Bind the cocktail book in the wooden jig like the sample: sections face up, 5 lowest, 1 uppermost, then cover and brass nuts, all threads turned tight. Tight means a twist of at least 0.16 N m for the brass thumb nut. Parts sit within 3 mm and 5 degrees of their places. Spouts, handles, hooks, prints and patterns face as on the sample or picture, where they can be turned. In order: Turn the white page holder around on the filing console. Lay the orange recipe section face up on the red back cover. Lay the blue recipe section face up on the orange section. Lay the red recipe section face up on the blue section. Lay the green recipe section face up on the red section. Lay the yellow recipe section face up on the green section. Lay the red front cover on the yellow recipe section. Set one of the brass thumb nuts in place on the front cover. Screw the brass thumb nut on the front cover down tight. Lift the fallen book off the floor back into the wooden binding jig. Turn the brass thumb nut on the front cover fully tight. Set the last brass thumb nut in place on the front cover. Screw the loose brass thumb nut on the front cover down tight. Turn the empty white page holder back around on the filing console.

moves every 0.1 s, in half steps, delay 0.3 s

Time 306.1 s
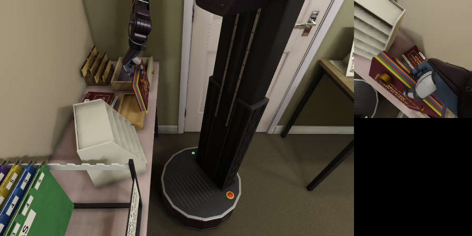C545 R458623439530595503405530491024t512516605i520552605m505552605r492536547l482535543e466541499

Ri495474486 B503498502
B502499502
B501499501
hold
hold
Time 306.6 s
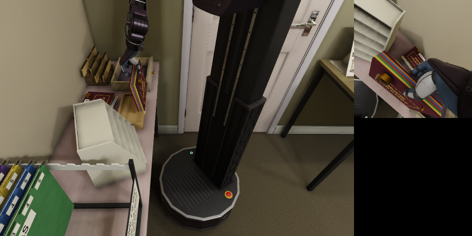C545 R455623438529595504405530490024t512516605i520552605m505552605r492536547l482535543e463541498

hold
R502500498
hold
hold
hold
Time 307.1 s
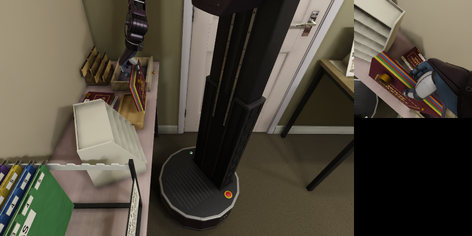C545 R455623438529595504405530490024t512516605i521552605m505552605r492536547l482535543e462541498

hold
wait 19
R490498500501504496500
R478500502500508490500
R468508501501506484500
R465516500500504478500
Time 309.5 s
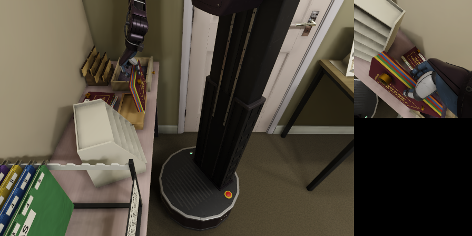C545 R455624438529595504405530490024t512516605i521552605m505552605r492536547l482535543e462542498

R463522498499500472500
R461526496499500470500
R459532497501500469500
R461536496501500469500
R463538498501500467500
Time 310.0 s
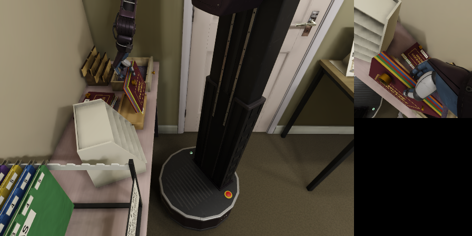C545 R449627438543590503410543494024t512516605i521552605m505552605r492536547l482535543e459541496

R465540498501500467500
R467538497501500471500
R469536499500500474500
R475530498500500478500
R482524499499500482500
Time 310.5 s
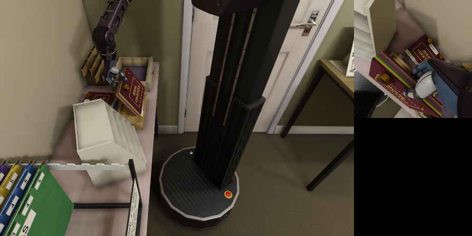C545 R440635438565576503424565494024t512516605i521552605m505552605r492536547l482535543e456548488

R491512497
hold
R502498500502500500500
hold
hold
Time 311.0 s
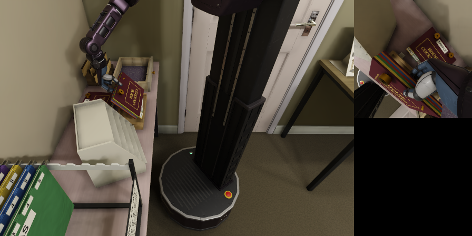C545 R434642438577564503437577493024t512516605i521552605m505552605r492536547l482535543e454556477

hold
hold
hold
hold
hold
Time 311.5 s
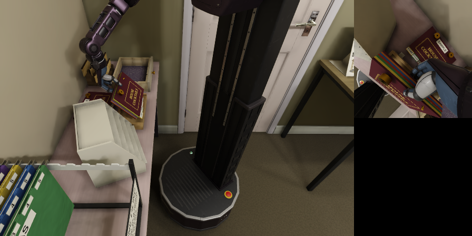C545 R434642438577564503437577494024t512516605i521552605m505552605r492536547l482535543e454556477

hold
Ri495473485
hold
hold
hold
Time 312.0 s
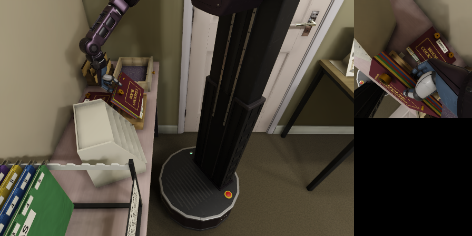C545 R434642438577564503437577494024t512516605i521552605m505552605r492536547l482535543e454556477

hold
hold
hold
hold
hold
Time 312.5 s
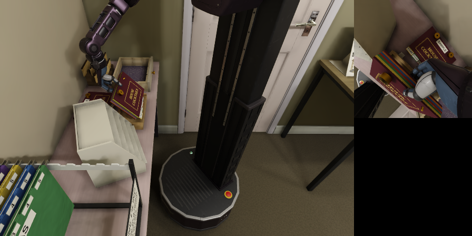C545 R434642438577564503437577494024t513516605i520552605m505552605r492536547l482535543e454556477

hold
hold
hold
Rt505546477
hold
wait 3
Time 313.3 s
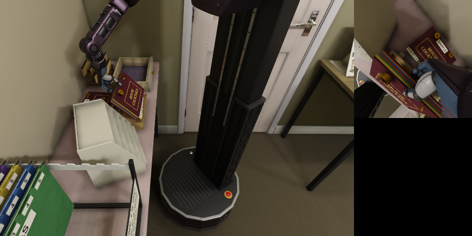C545 R434642438577564503437577494024t513516605i520552605m505552605r492536547l482535543e454556477

R502502498500500498500
R500506498499502496500
R499508496499502494500
R500508498499500494500
R500508498499500494500
R500508498499500494500
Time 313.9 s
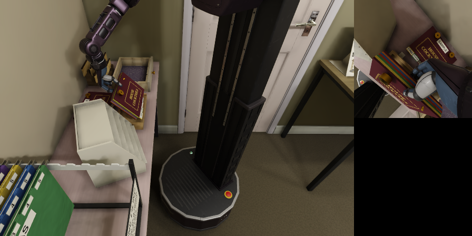C545 R434643438578563503437578494024t512516605i520552605m505552605r492536547l482535543e454557477

R498506498
R500506498
R500504500
R502504500
hold
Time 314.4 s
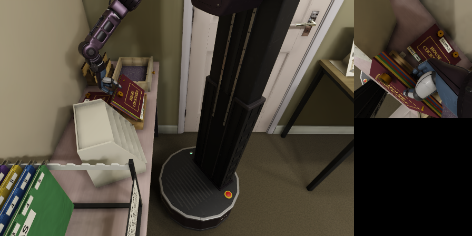C545 R434645438580560502441580494024t512516605i520552605m505552605r492536547l482535543e453559473

R502502498
Rm499478487
hold
Ri496474486
hold
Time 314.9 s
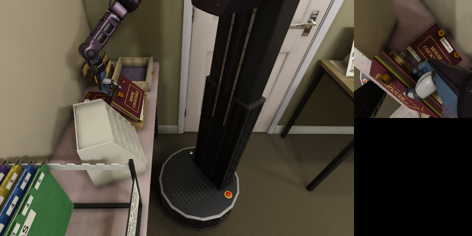C545 R434647438580560502441580494024t512516605i520552605m505552605r492536547l482535543e454560472

hold
hold
hold
hold
hold
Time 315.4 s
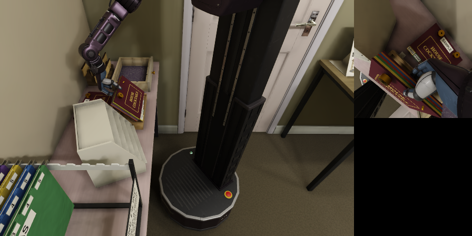C545 R434647438580560502441580494024t512516605i520552605m506552605r492536547l482535543e454560472

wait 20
R502498500
R502500500
R502502500
R504504497
hold
hold
hold
hold
hold
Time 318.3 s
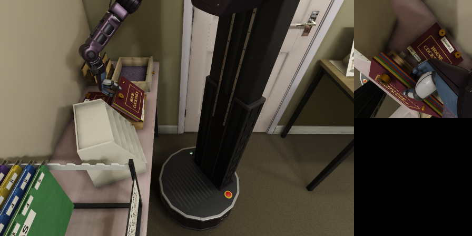C545 R434648437580560502441580494023t513516605i520552605m506552605r492536547l482535543e454560471

hold
hold
hold
Rt506546477
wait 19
R502496500t503528492i497485494m499487494
R504492499t500503500i500498500m500499500
Rt500498500i500502500m500502500
R506492499t499500500i500500499m500501500
R504494499502500500500t499499499i500501499m500502499
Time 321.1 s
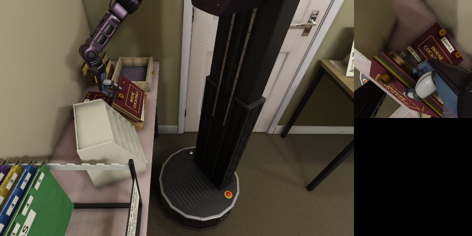C545 R434648438580560502441580494024t513515605i520553605m506552605r492536547l482535543e454560471

R504494499t499498499i500501499
Rt499494499i500509500m500511500r500499503l500500502
R502498500t500497500i499510500m500513500l500499502
R498502500500502502500i499511499m499513499r500499506l500498505
R496506499t500499500i498509499m499508499l500499503
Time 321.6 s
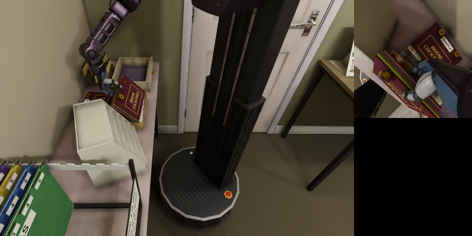C545 R435646438580559503441580494032t513512604i521558605m506556605r492536547l482535543e454559472

R496510499501502504500m500502500
R493514497501500506500t500497500i499505500m500501501r500500502l501500501
R493516497501502508500i500502500
R493516497501502508500t500496500m500501500l500500501
R496514499501502508500i501498501r500500501l500500501
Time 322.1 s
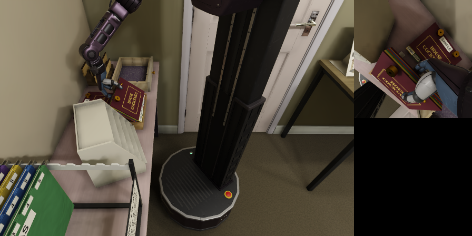C545 R433648438579561502439579495052t512509604i519574604m505572605r492534553l482533547e454560472

R498512498m501500500l500500501
R500508498501500504500i501497501m501499500r500499501l500500501
Ri501497500m501498500l500500501
Ri501496500
R504498499
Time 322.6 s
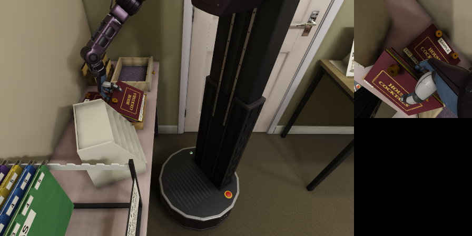C545 R432652438576565502435576497058t512505604i520576605m505575605r492534555l482533549e454562470

Ri500497500
R504502499500500502500t500499500i500498500m500500499
R500510498501500506500
R498518498501502508500t500498500i500500501m499501499
R497524496502502510500m499501500
R498528498502502510500
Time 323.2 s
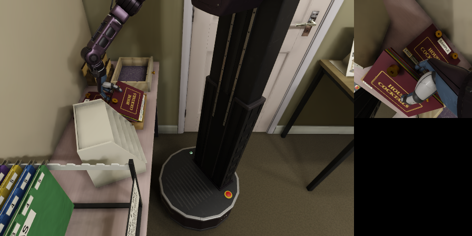C545 R432652438575566502434575497057t512505604i520574605m506574605r492533555l482533550e455562470

R498532498502500510500i499498500m500501501
R496530499501500508500i499498500
R498528498499500506500
R498522498499500506500
R500520500499500506500i500498500
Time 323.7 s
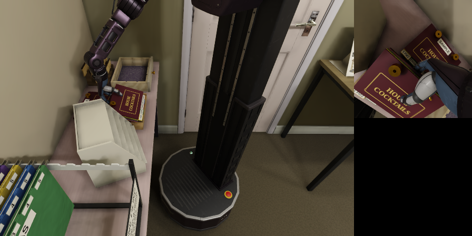C545 R430659437571571502429571498060t512503604i520576606m505575605r492533555l482533550e456565467

R500516500501500506500
R502514500
R502510498
hold
hold
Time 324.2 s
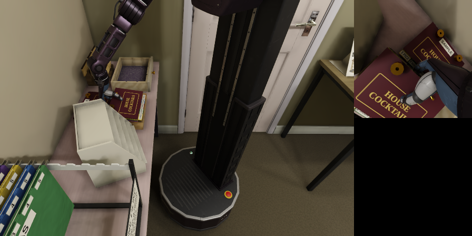C545 R429664438568574501426568498060t512503604i520575606m505576605r492533555l482533550e457568462

Rr500501500
hold
Ri500499499
R502500498r500500501
R498502498
R494502499498500502500i501500500r500499501
R490500500499500504500
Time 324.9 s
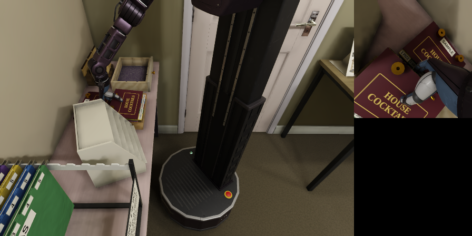C545 R429666437567574502426567498060t512503604i520575605m505576605r492534555l482533550e458569460

R488498500499500508500i500501501
R486498498500500510500
R488496502500500514500
R490492504501500518500
R495488507501500520500
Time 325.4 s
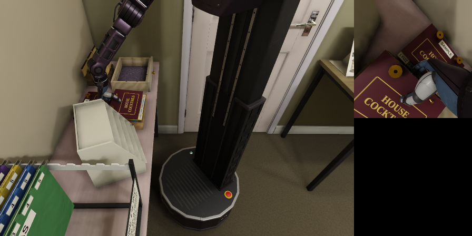C545 R427666437565576501424565498060t512503604i520575605m505575606r492534556l482533550e457569459

R501486506499500520500e502482548
R507486505499500520500
R512488502499500518500
hold
hold
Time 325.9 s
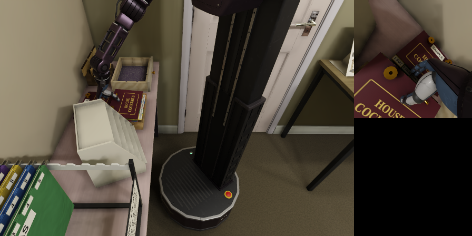C545 R425665438553585501415553498060t512503604i520576606m505576606r492534556l482533550e458566466

hold
hold
hold
R510498498501500504500
R520496497
R524496496501500504500
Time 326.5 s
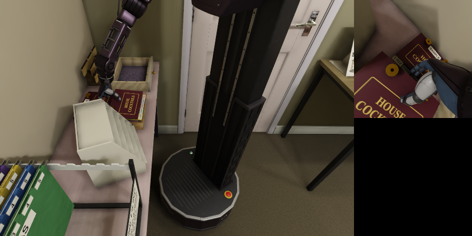C545 R426664439547588501412547498060t512503604i520576606m505576606r492534556l482533550e459565472

R522498496
R522500496
R526500496
R528500497
R528500497
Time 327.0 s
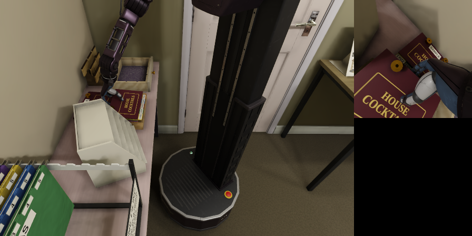C545 R429663438545589501411545498061t512503604i520577606m505577606r492534556l482533550e460565474

R528500497m500499499
R528502497m500498499
R524500498i500498500
R522502500m500499500
R520500499
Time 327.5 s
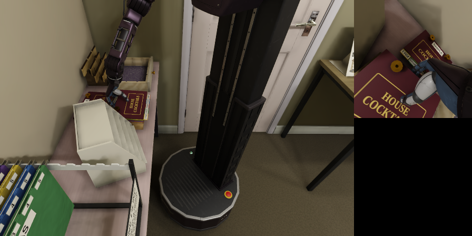C545 R435664438545589501411545498061t512503604i520576606m505576605r492534556l482533550e463565477

R516502497i500499500
R512502498
R510502498
R508504499m500500501
R504504499
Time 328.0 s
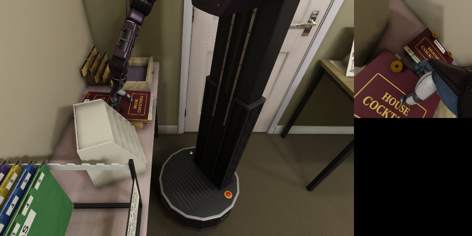C545 R440664438545589501411545498061t512503604i520576605m505576605r492534556l482533550e464565478

R498504498
R492500499
R489496498m500499500
R492494499
R496496499i500501500
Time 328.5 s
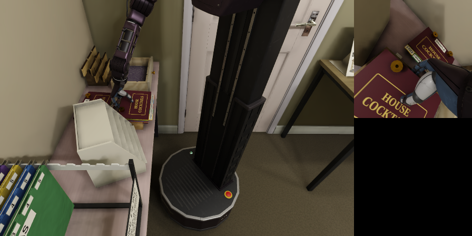C545 R440665438545589501411545498061t512503604i520576605m505576606r492534556l482533550e465566478

hold
R500498498
hold
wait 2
R505500503
R511500506500502500500
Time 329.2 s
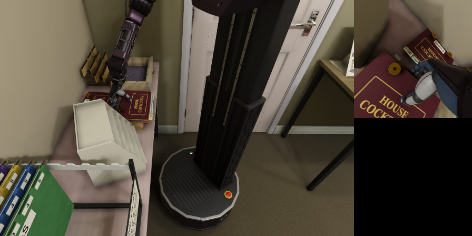C545 R438664438545589501411545498060t512503604i520576605m505576606r492534556l482533550e464565478

R513500506
R512500502
R510500498
R510500498
R508502499i500499500
R504504499
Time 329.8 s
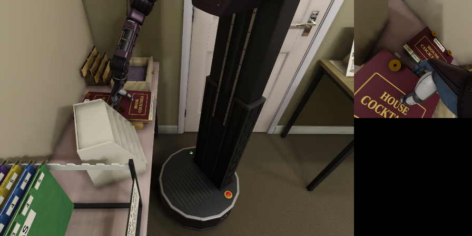C545 R440664439545589501411545499061t512503604i520576605m505576606r492534556l482533550e465565479

R498504498
R491502497i500498500
R488496498
R486490498i500499500
Ri500501500
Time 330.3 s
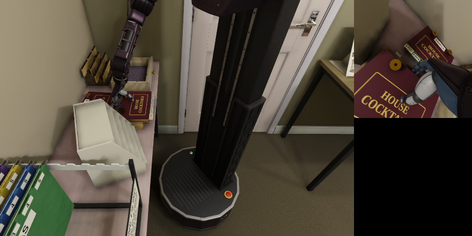C545 R441665439545589501411545499061t512503604i520576605m505576605r492534556l482533550e465565479

Ri500501500
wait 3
R502494498499492504500
R500488498495484509500
R499478496494474513500
R501472494493468517500
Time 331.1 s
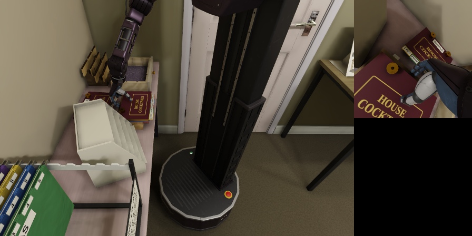C545 R438664439545589501411545499060t512503604i520576605m505576606r492534556l482533550e464565479

R502470489491464520500
R504470485491464520500
R503472479491464520500e499482518
R504476475491464520500
R505482471489464518500
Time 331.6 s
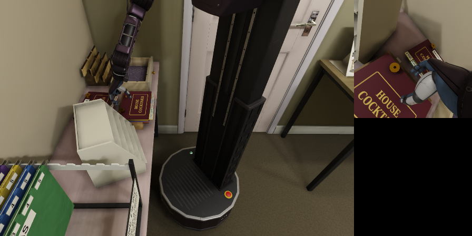C545 R438659438535594505409535478060t512503604i520576605m505576606r492534556l482533550e465561484

R507486470491464518500
R507490468491464520500
R507494468491464520500
R507498468491466518500
R506500473493468517500
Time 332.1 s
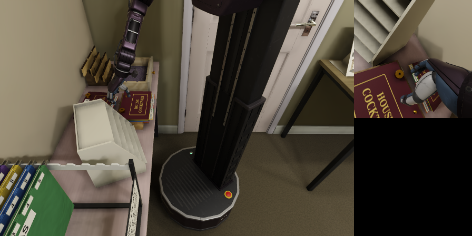C545 R438654433518598505416518449060t512503604i520576605m505576606r492534556l482533550e466559487

R507500479494474515500
R504500487496482511500
R503500493497490505500
hold
hold
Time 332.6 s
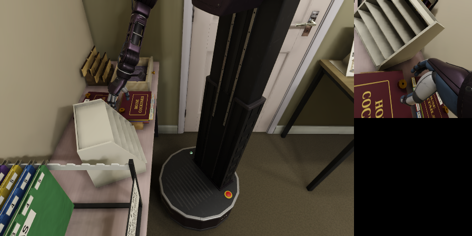C545 R439653426502600501431503428060t512503604i520576605m505576606r492534556l482533550e469561487

hold
hold
hold
R499498496
hold
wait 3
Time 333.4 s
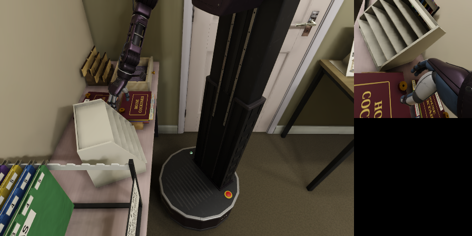C545 R439653425500600500434500425060t512503604i520576605m505576606r492534556l482533550e469562487

Rt500499500i499502500m500496499
Rt500495500i497506500m499481492
Rt500490500i494510499m499468477
Rt500489499i494511498m500468466
Rt500492499m501482468
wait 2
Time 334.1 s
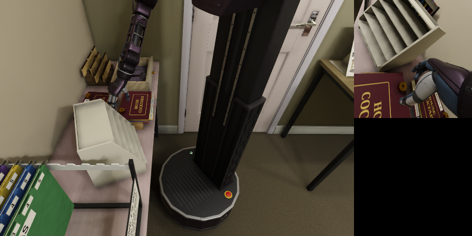C545 R439653425500600500434500425059t512497605i517582605m504555596r492534556l482533550e469562487

Rm500499497
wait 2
Rt500502501i500498501
R500502498t500516501i500482502
R500504498t500513501i500483501
R502506498i500488500
